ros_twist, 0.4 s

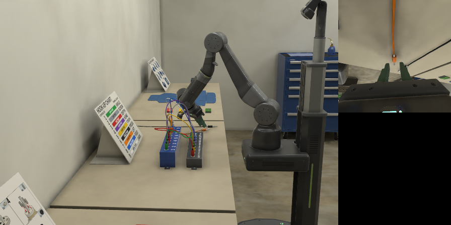R 383 -268 843, -45 -35 -82, 61 -80 0, 28. Base. Camera 380 1945 1487, 8 -96 -25, -100 -8 -2

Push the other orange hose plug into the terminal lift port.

twist: {linear: {x: -0.006, y: -0.005, z: -0.057}, angular: {x: 0.00, y: 0.01, z: -0.12}}
gripper: {position: 0.028}
cmd_vel: {linear: {x: 0.000, y: 0.000}, angular: {z: 0.000}}
